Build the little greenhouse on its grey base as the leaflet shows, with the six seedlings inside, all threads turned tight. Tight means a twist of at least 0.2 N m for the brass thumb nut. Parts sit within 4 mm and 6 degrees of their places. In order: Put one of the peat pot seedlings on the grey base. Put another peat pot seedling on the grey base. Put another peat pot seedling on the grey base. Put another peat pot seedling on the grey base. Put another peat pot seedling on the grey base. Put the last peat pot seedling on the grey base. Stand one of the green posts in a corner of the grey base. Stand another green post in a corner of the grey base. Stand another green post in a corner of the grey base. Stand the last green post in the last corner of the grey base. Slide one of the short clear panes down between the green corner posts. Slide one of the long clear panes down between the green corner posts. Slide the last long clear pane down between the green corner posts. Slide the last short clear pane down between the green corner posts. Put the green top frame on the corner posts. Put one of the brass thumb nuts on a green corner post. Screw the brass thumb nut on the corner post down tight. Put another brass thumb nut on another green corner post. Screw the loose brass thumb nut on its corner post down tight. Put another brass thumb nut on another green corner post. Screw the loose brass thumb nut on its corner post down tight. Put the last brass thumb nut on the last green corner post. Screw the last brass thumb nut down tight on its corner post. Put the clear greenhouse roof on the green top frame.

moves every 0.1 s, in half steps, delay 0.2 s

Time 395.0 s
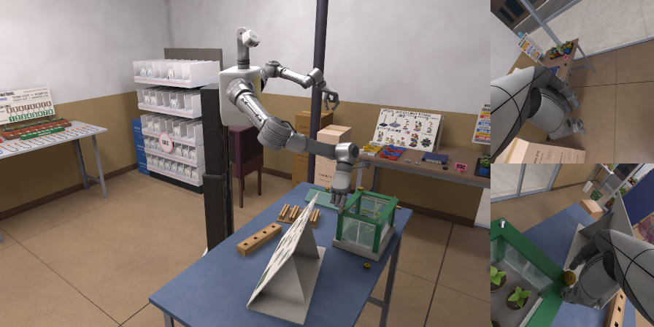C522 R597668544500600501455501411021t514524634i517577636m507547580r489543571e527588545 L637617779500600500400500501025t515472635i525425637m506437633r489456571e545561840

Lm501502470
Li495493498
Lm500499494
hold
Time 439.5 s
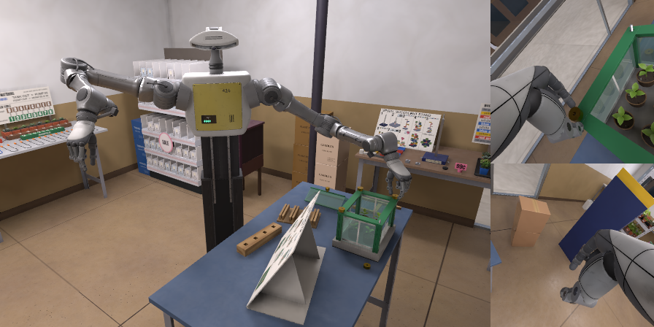C522 R366603512500600500488500401021t514524634i517577636m507547580r489543571e320535611 L661666570499600501443499582017t515473634i517426635m507453578r489456570e602623665

L498498499501410498500m500499502
L497498501502444496500
hold
L501500503503496499500
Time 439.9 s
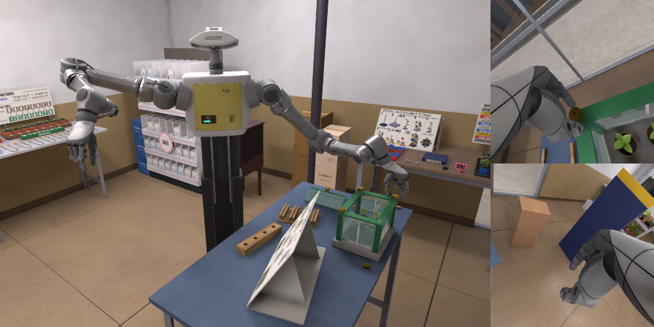C522 R366603512500600500488500401021t514524634i517577636m507547580r489543571e320535611 L661666569500600499403500526017t515473634i517426635m507453580r489457571e594635652

L501498503
hold
L500498500500502500500t500499500
L502502501t501496500i500504500
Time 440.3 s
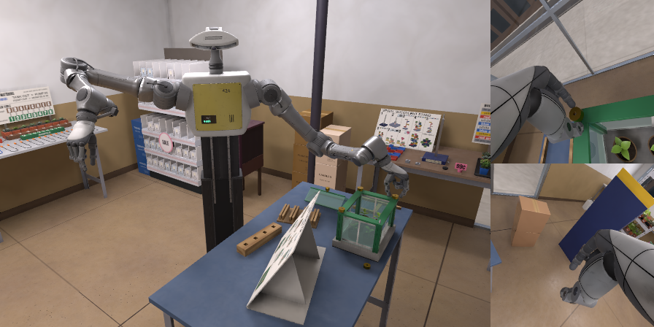C522 R366603512500600500488500401021t514524634i517577636m507547580r489543571e320535611 L661666569500600500403500524017t515473634i517426635m507453580r489457571e594635651

L503506504500502500500
L501504503500502500500
Lt501497500i500504500
Lt500502500i500504500
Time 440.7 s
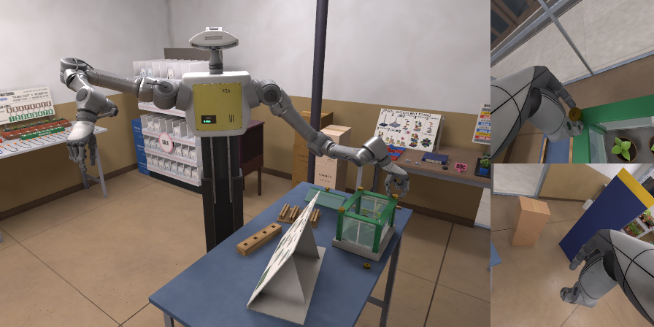C522 R366603512500600500488500401021t514524634i517577636m507547580r489543571e320535611 L662667569500600500403500525012t515469634i517429635m507453580r489457571e594635651

L499498502500502500500i500504500
L499498502500504500500t500498499i500503499
L501498503500510500500t501489498i501509497m500500497r500500498
L501498503500532500500t502481495i503516494r500500497
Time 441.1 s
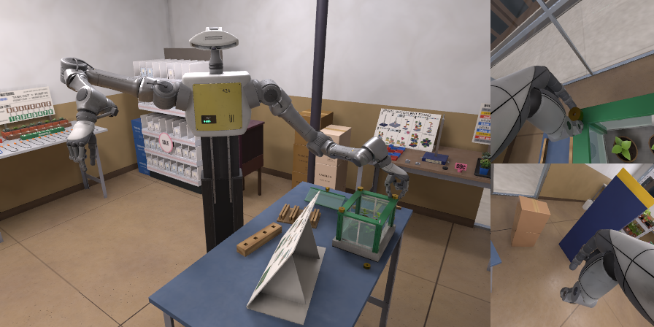C522 R366603512500600500488500401021t514524634i517577636m507547580r489543571e320535611 L662667569500600501404500527012t515471634i517432635m507453580r489457571e594635652

L500498504500558500500t502480495i503517494m500500496r500500497
L500498504499580502500t502481495i503518494m500500497r500500497
L500498504499596502500t501482495m500500497r500500497
L500498504497598501500t501482495m500500497r500500497
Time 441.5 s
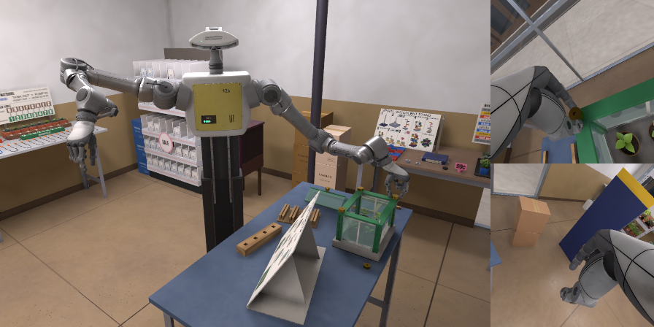C522 R366603512500600500488500401021t514524634i517577636m507547580r489543571e320535611 L662667569500600501421499562009t516468634i518433635m507452576r489457568e599628661

L500500504497596501500t501483494m500500497r500500497
L501500503499594502500t501483494m500500497r500499497e551420493
L501500503501592503500t501483494m500500497r500499497
L501498503500596504500t501483495m500500497r500499497
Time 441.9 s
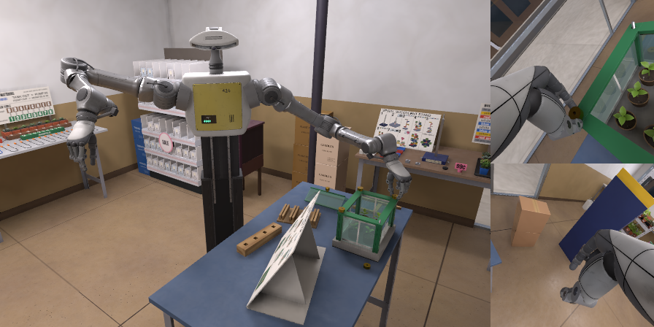C522 R366603512500600500488500401021t514524634i517577636m507547580r489543571e320535611 L662667569501600501482499598009t516467634i518433635m507452573r489456564e610610666

L500498504498600504500t501483495m500500497r500499498
L499498502499598502500t501483495m500500497
L499498502501594503500t501483495m500499498r500498499
L500498504502586501500t501483495
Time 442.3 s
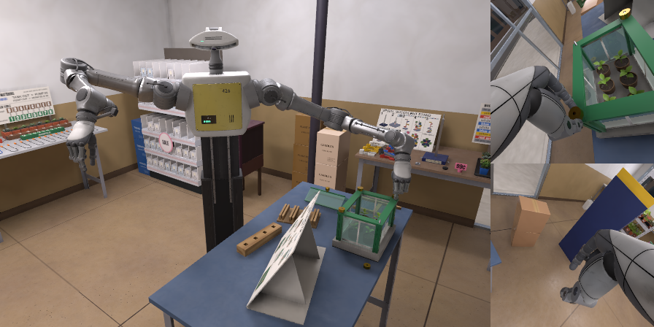C522 R367603512500600500488500401021t514524634i517577636m507547580r489543571e320536611 L662667569501600500552500586009t516467634i517433635m507452569r489455561e616603649

L500498504502576501500t501483495
L498496504502546501500t501483495
Lt501484495
Lt501483495
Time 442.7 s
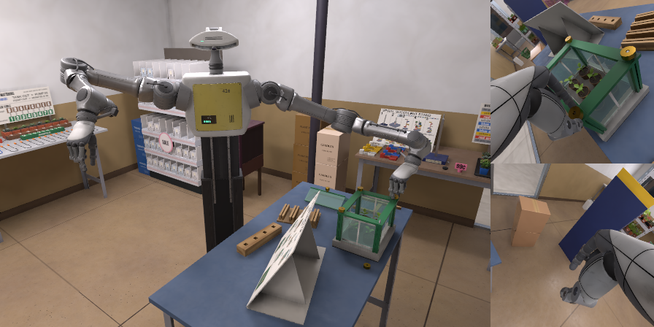C522 R367603512500600500488500401021t514524634i517577636m507547580r489543571e320535611 L662667569500600499587501549009t516467634i517432635m507451568r489453560e618600628

Lt501483495
Lt501487496i502515495
Lt500496499i500505499
Lt500501500i500499500
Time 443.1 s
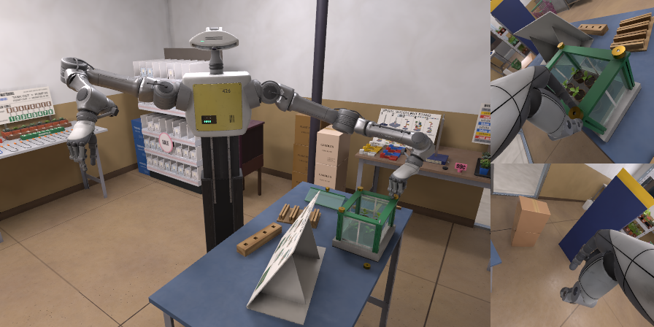C522 R367603512500600500488500401021t514524634i517577636m507547580r489543571e320535611 L662667569500600499588500548009t516467634i517432635m507451568r489453560e618600627

L498496504
L498494504500492500500t500501500
L498494504500468500500i501500500
L498496504501444498500t499503500i500498500
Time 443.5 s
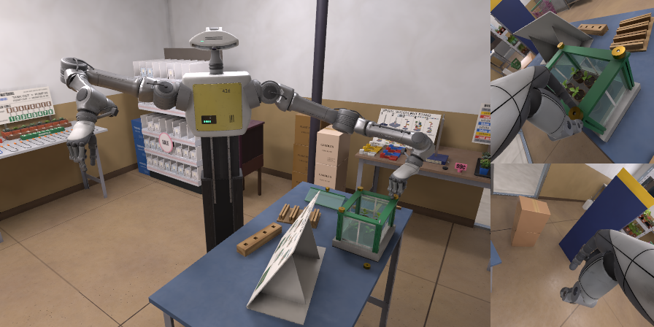C522 R367603512500600500488500401021t514524634i517577636m507547580r489543571e320535611 L662667569500600500587500549012t515469634i517430636m507451568r489453560e618600629

L498496504500428500500i500497500
L496496503498418499500
L497498501498408499500
L497500501496404498500m500500501r500501501
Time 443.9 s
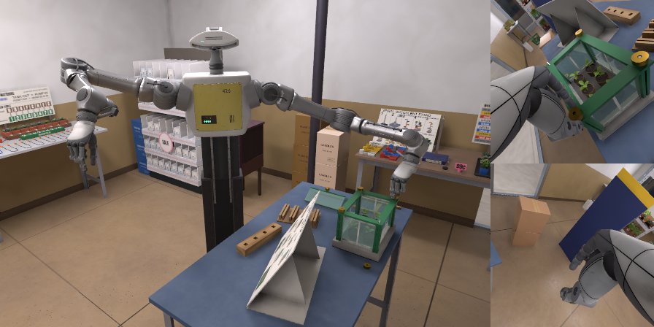C522 R367603512500600500488500401021t514524634i517577636m507547580r489543571e320535611 L662667570500600502558498581016t515471634i517427636m507451568r489453560e617603648

L497498501496404498500m500501506r500502505
L496496503496406500500t500501500i499499500r500501506e470526566
L496498500495410497500m500500506r500501506
L496498498496412498500m500501506r500501506
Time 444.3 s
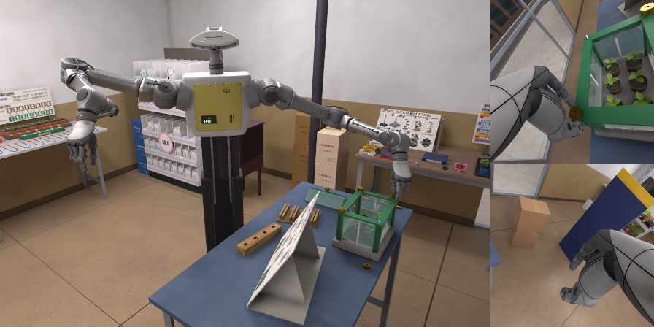C522 R367603512500600500488500401021t514524634i517577636m507547580r489543571e320535611 L662667570500600502492498600016t515472634i517427636m507452571r489455563e612605666

L496498498496410498500m500501505e452588488
L498500499499404497500m500501504r500501503
L497500501499398497500m500500502
L498498499502404496500
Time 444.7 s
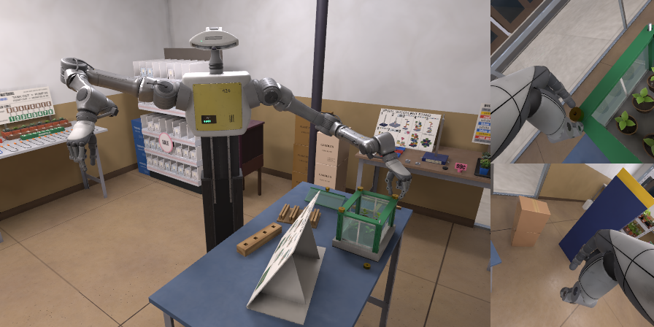C522 R367603512500600500488500401021t514524634i517577636m507547580r489543571e320536611 L662667570499600500425499566017t515472634i516426636m507453579r489456570e603622665

L498498499502440496500r500500501
L497498501501478498500
hold
hold
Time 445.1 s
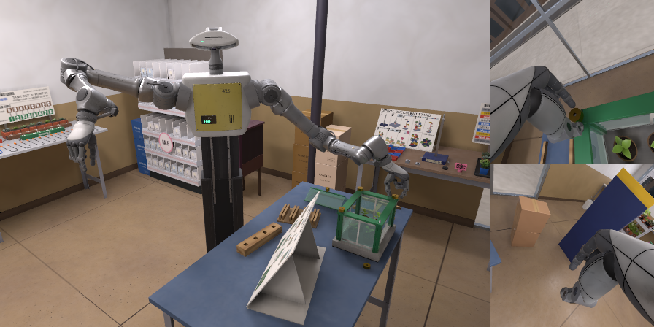C522 R366603512500600500488500401021t514524634i517577636m507547580r489543571e320536611 L662666569500600499403500525017t515472634i516426636m507453579r489456571e598631655

hold
hold
L500504500t501498501i500504500
L502506501500498500500t501496501i500506500
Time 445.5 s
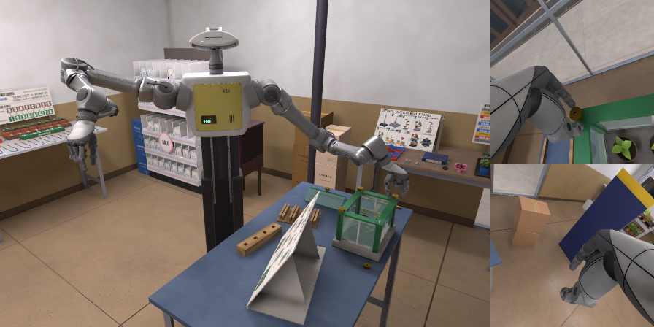C522 R366603512500600500488500401021t514524634i517577636m507547580r489543571e320536611 L662666570500600500403500525017t515472634i516426636m507453579r489456572e598631655

hold
L501500503500500500500t501495500i500506500
Lt500499500i500506500
Lt500497499i500503499
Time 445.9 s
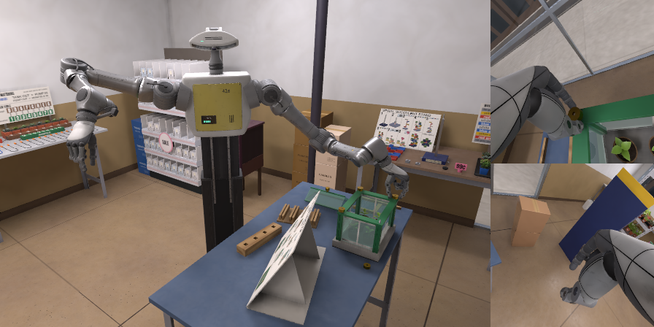C522 R366603512500600500488500401021t514524634i517577636m507547580r489543571e320536611 L662668569500600500403500525011t515469635i517431636m507453580r489456572e597632654

L499498502500504500500t501490497i501509497m500500499r500500498
L499498502500512500500t502481494i503515494m500500497r500500497
L499498502500532500500t502478493i503520493r500500497
L501498503500556500500t502479493m500500496r500500497
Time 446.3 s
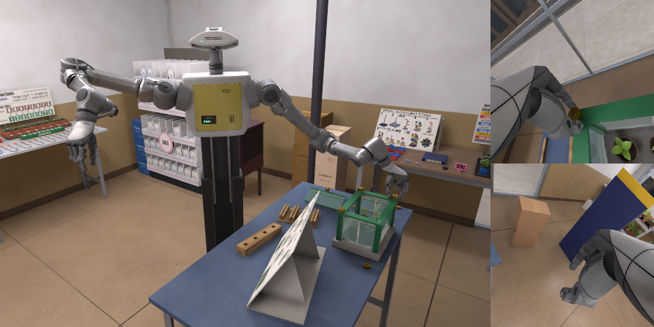C522 R366603512500600500488500401021t514524634i517577636m507547580r489543571e320536611 L662668569500600500404500529009t515468634i516433635m507453579r489456570e598631655

L501498503500582500500t502479494m500500497r500500497
L500498504499600502500t502479494m500500497r500500497
L500498504497600501500t502480494m500500497r500500497
L500498504497594501500t502480494m500500497r500499497
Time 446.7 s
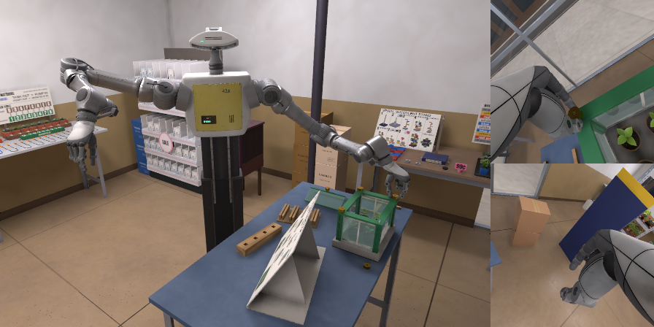C522 R366603512500600500488500401021t514524634i517577636m507547580r489543571e320535611 L662668569500600502435499576008t516467634i516433635m507453575r489456566e605619666

L501498503499592502500t502480494m500500497r500499497
L503498504501592503500t502480494m500500497r500499497e537446456
L503500504501596503500t501480494m500500497
L501498503499602502500t501480494m500499497r500499498
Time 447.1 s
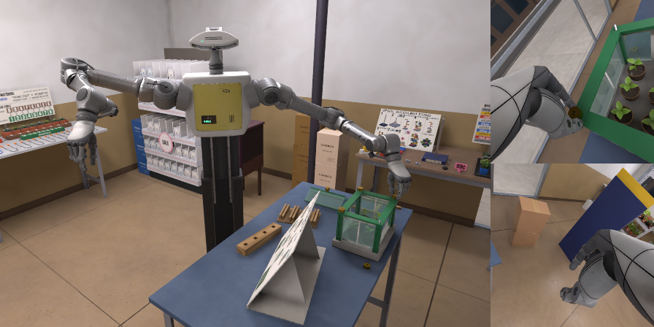C522 R366603512500600500488500401021t514524634i517577636m507547580r489543571e320536611 L662668569501600501499499600008t516467634i516433636m507453571r489455563e614602664

L501498503498600504500t501480494
L501498503501594503500t501480493r499499499
L501498503502586501500t501481493r499499499
L498496504502574501500t501481493
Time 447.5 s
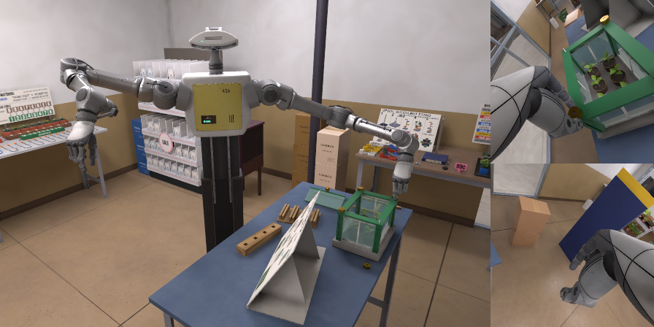C522 R367603512500600500488500401021t514524634i517577636m507547580r489543571e320535611 L662668569501600499566500575008t516466634i516432636m507452568r489454561e618601643

L498496504504546502500t501482494i504521492
Lt501481494
Lt501481494
L499496506501500498500t501481494
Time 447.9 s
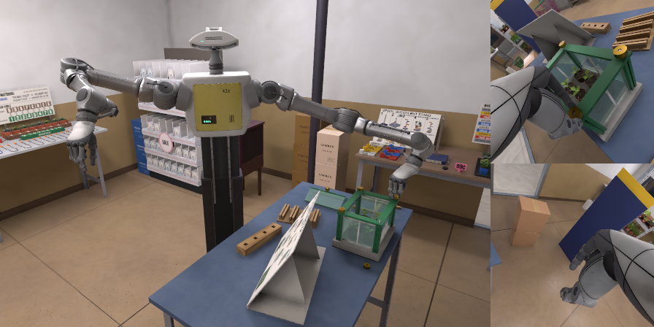C522 R367603512500600500488500401021t514524634i517577636m507547580r489543571e320535611 L662668569499600499588501548008t516466634i517432636m507452568r488454560e618599627

Lt501481494
Lt501481494
L497498501500500500500t501481494
Lt501481494
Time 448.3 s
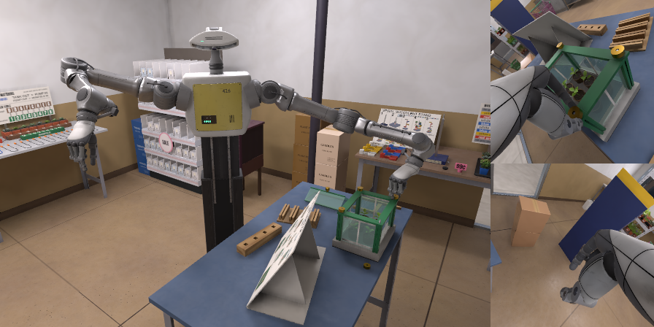C522 R367603512500600500488500401021t514524634i517577636m507547580r489543571e320535611 L662668569500600500588500547008t516466634i517432635m507452568r488454560e618599627

Lt501481494
Lt501481494
Lt501484495i502518494
L500496504t500493498i501508498
L500496504501500498500t500501500i500499500
L498494504501498498500
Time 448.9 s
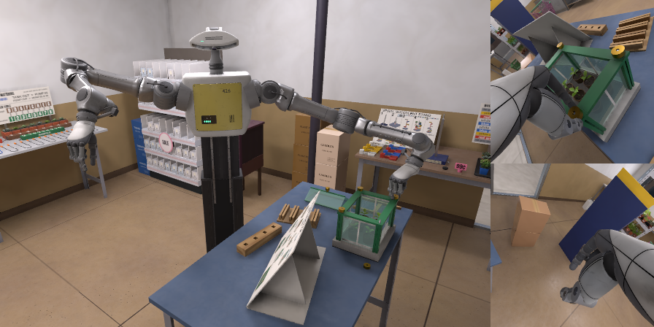C522 R367603512500600500488500401021t514524634i517577636m507547580r489543571e320535611 L662668569500600500588500547009t516467634i517431636m507452568r488454560e618599626

L498490504500494500500t500501500
L499490502500474500500t500501500i500500499
L497494501500450500500t499502500i500499500
L496498503500430500500t499505500i500496500m500501502r500501502
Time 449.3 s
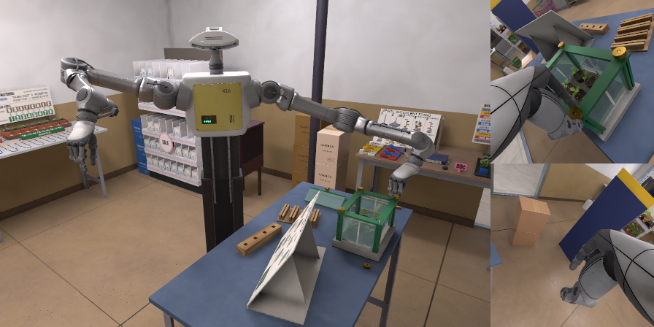C522 R367603512500600500488500401021t514524634i517577636m507547580r489543571e320535611 L662667569500600500583500555011t515468634i517429636m507452568r488454560e618599631

L498498504498420499500i500496500m500501506r500501505
L498498504496412498500m499502508r501501506
L498498504496404498500t500501500i499500500m499501508r501501506
L496498503496402498500m499500506r500501506
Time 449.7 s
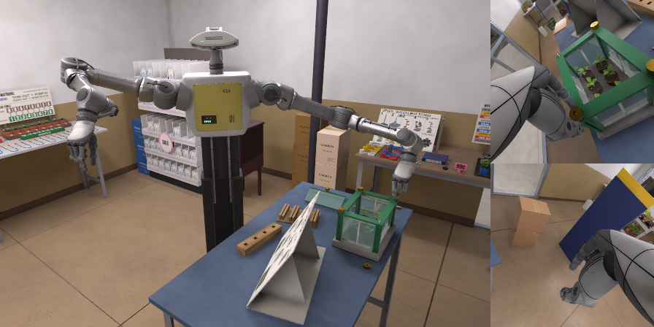C522 R367603512500600500488500401021t514524634i517577636m507547580r489543571e320535611 L662667570500600502531498595017t515473634i517425635m507454575r489455565e617601653

L496498500496406498500m500499504r500501505
L494498499496414500500r500501503
L496498500496418500500r500501502e466558525
L497500501496414498500
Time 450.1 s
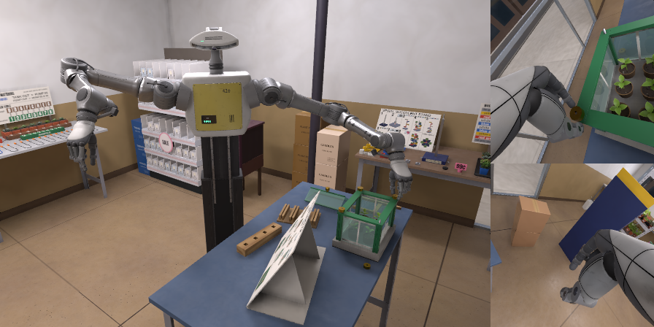C522 R366603512500600500488500401021t514524634i517577636m507547580r489543571e320536611 L662666570499600502465498594018t515473634i516426636m507453579r489456571e614601668

L498500499497404496500m500500501
L498500499500398496500
L498498499501398498500
L498498499501430498500
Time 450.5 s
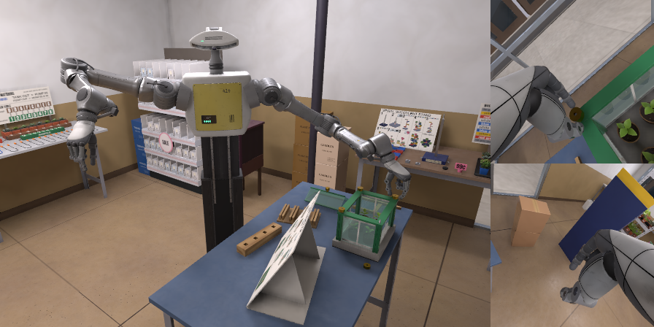C522 R367603512500600500488500401021t514524634i517577636m507547580r489543571e320536611 L662667570499600500417499555017t515473634i516426636m507453580r489457571e604620665

L497500501502472496500
L498500504
hold
hold
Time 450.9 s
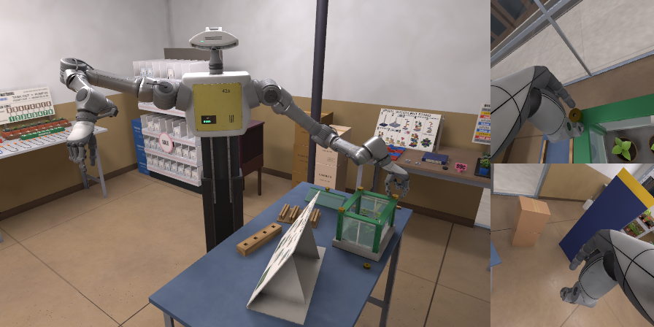C522 R367603512500600500488500401021t514524634i517577636m507547580r489543571e320535611 L662667569500600500404500527017t515473634i516426636m507453580r489457571e601626658

hold
L500502500t500497500i500504500
L501506503500502500500t501495500i500506500
Li500506500
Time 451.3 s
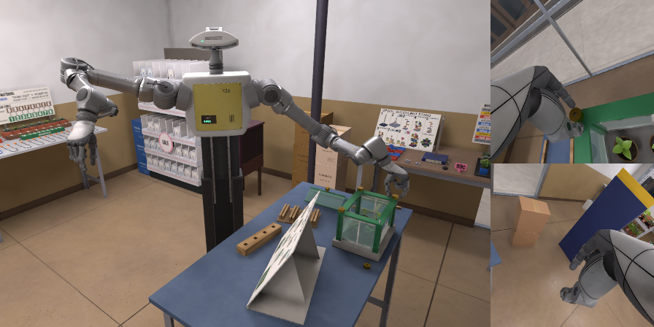C522 R366603512500600500488500401021t514524634i517577636m507547580r489543571e320535611 L662667569501600500404500527017t515473634i516426636m507453580r489457571e601626657

Lt501496500i501506500
L498498504500504500500t500501500i501506500
L499498502500512500500t500497499i501505499
L499498502500532500500t501489497i502512496m500500497r500499497
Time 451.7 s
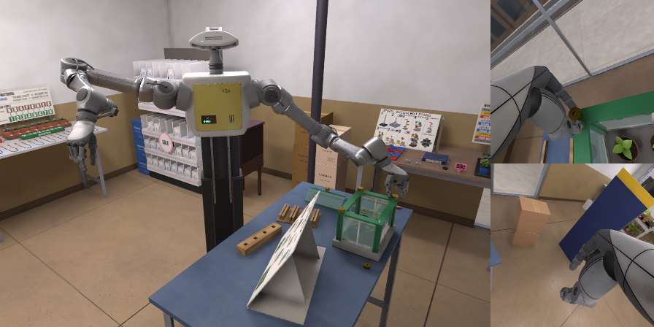C522 R366603512500600500488500401021t514524634i517577636m507547580r489543571e320535611 L662667570501600500405500531011t515470634i517433636m507453580r489457571e601626658

L499500502499556502500t502480494i502517493r500500497
L500500504499580502500t502478494i503518493m500500496r500500497
L500498504499596502500t502479493i503519493m500500497r500500497
L500498504499596502500t502479494m500500497r500500497
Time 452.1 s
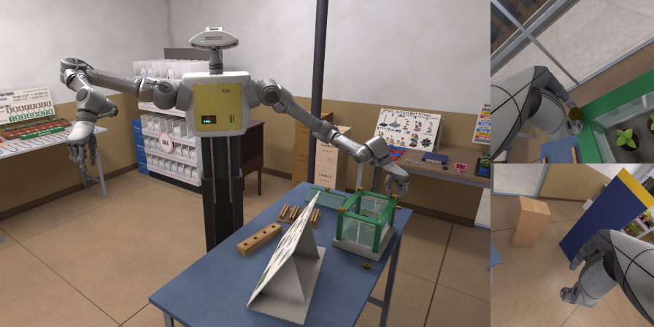C522 R366603512500600500488500401021t514524634i517577636m507547580r489543571e320535611 L662668569500600501429499571009t516468634i517434635m507453577r489457568e605618666

L501498503497588501500t502480494m500500497r500500497
L501498503499582502500t502481494m500500497r500499497
L502498505499580502500t502480494m500500497r500499497e529456461
L503498504499588502500t502480494m500500497r500499497
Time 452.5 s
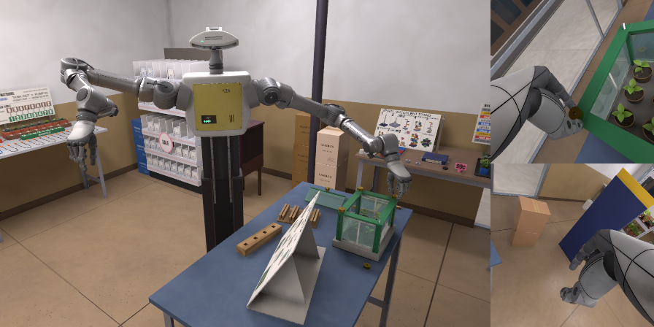C522 R366603512500600500488500401021t514524634i517577636m507547580r489543571e320536611 L662668569501600501487499599008t516468634i517433635m507453573r489456564e615598667

L501498503499594502500t502481494m500500497r500499497
L501498503499594502500t502481494m500500497
L501498503501592503500t502481494m500499497r500499498
L499498502502586501500t502482494r500499499
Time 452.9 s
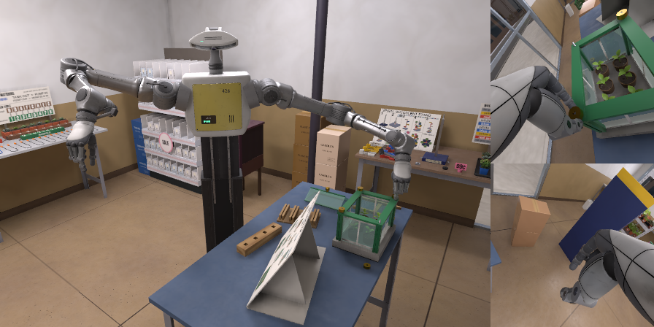C522 R366603512500600500488500401021t514524634i517577636m507547580r489543571e320536611 L662668569501600499545500589008t516467634i517433636m507453570r489455561e618599652

L499496502502576501500t502482494
L500496504504548502500t502482494
Lt502482494
L499496506503504499500t502482494
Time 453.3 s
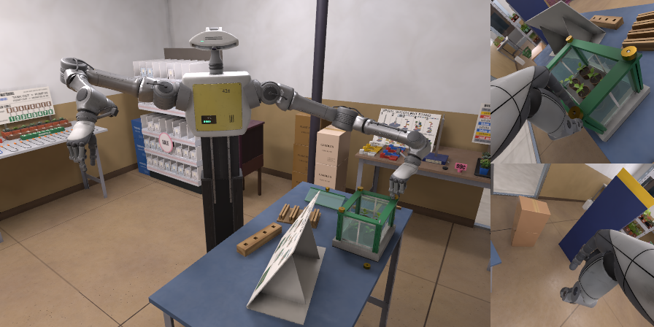C522 R367603512500600500488500401021t514524634i517577636m507547580r489543571e320535611 L662668569499600499584501554008t516467634i516432636m507452568r489454560e619598631

L499496506t502482494
L498498504500500500500t502482494
Lt502483494
Lt502482494
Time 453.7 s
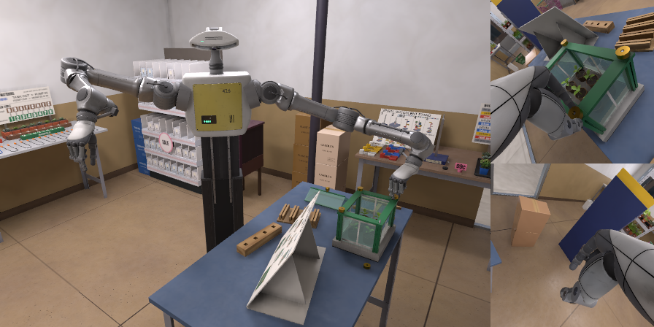C522 R367603512500600500488500401021t514524634i517577636m507547580r489543571e320535611 L662668569499600499584501554008t516467634i516432636m507452568r489454560e618598630

Lt502482494
Lt501482494
Lt501482494
Lt501482494
Lt501482494
Lt501482494
Lt501491498i502511497
L500496504501500498500t500499500i500501500
Lt500501500i500499500
L498492504501496498500
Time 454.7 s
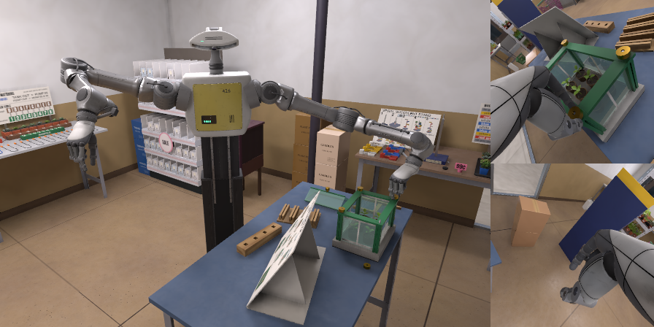C522 R367603512500600500488500401021t514524634i517577636m507547580r489543571e320535611 L662668569500600500584501554009t516467634i517432636m507452568r489454560e619598630

L496492503500480500500t500501500i500500499
L496494503500456500500t500501500
L498496504500436500500t499505500i500496500m500500501
L498496504498420499500i500495500m500502504r500502505
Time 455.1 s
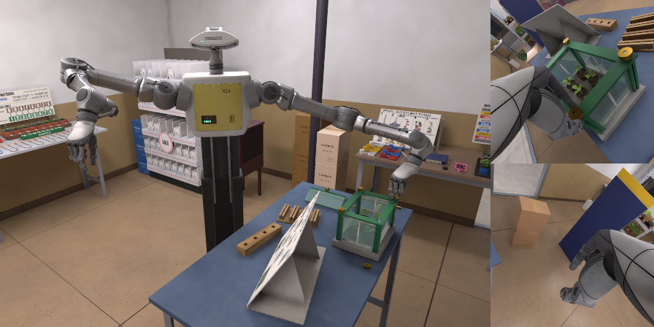C522 R367603512500600500488500401021t514524634i517577636m507547580r489543571e320535611 L662667569500600501578500563012t515469634i516430636m507452568r489454560e619598638

L499496502498410499500m500501508r500501506
L499496502496406498500t500501500m500502508r500501506
L497498501496406498500i500501500m500500507r500501506
L496498500496412498500m499500505r500501505
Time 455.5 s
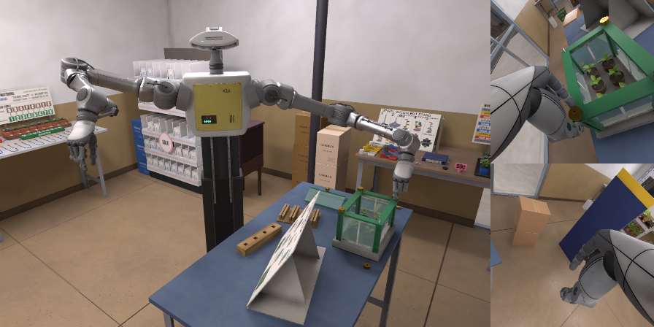C522 R367603512500600500488500401021t514524634i517577636m507547580r489543571e320535611 L662667570500600502528498596018t515473634i516425636m507453574r489455565e617597659

L494498499496418498500m500500502r500501504
L494498499496420498500m500499502
L496498500496414498500m500499501e460590513
L498498499497404496500
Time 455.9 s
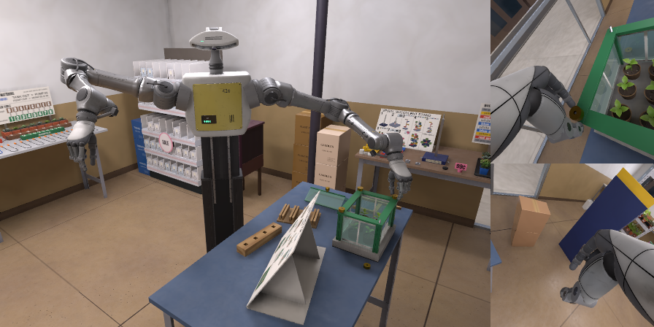C522 R366603512500600500488500401021t514524634i517577636m507547580r489543571e320536611 L662667570499600502464498593017t515473634i516425636m507454579r489456571e614598670

L500498500497394496500
L500498500499394497500
L498498499502410496500
L496498498502450496500
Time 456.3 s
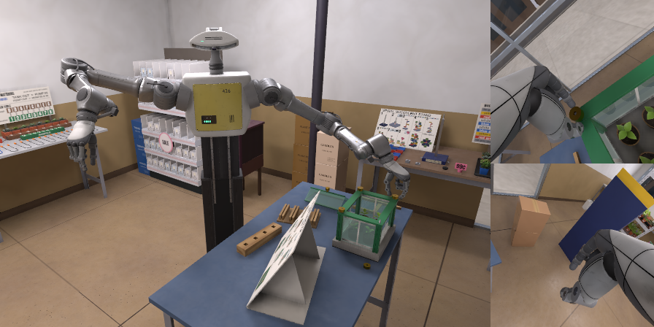C522 R367603512500600500488500401021t514524634i517577636m507547580r489543571e320536611 L662667570499600499407499537017t515473634i516426636m507453580r489456571e605620662

hold
L500498504
hold
hold
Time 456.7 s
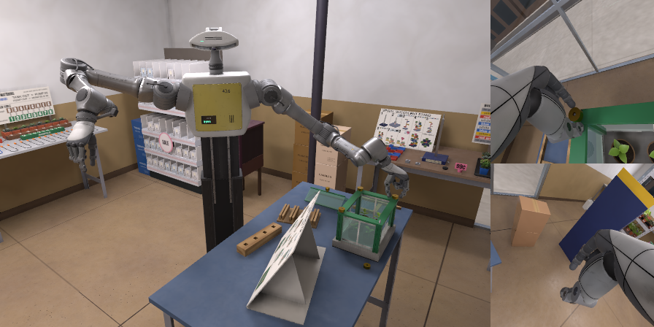C522 R367603512500600500488500401021t514524634i517577636m507547580r489543571e320535611 L662667569500600500401500516017t515473634i516426636m507453580r489456571e603624657

L500502500i500502500
L502506501t501496500i500505500
Li500506500
Li500506500
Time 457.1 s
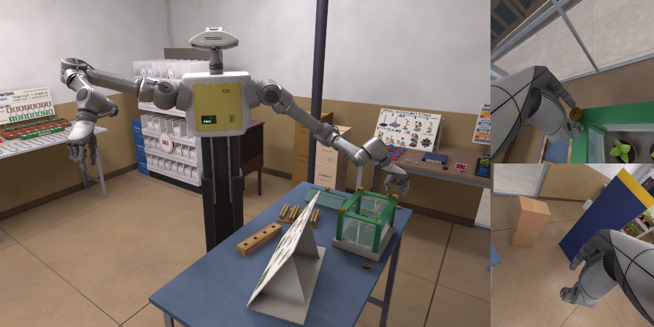C522 R366603512500600500488500401021t514524634i517577636m507547580r489543571e320536611 L662667569500600500401500516017t515473634i516426636m507453580r489456571e603624656

L498498504500502500500t500500501i500506500
L499498502500510500500t500501500i501506500
L499498502500532500500t500496499i501505498
L499498502500556500500t501487496i502511496m500500497r500500498
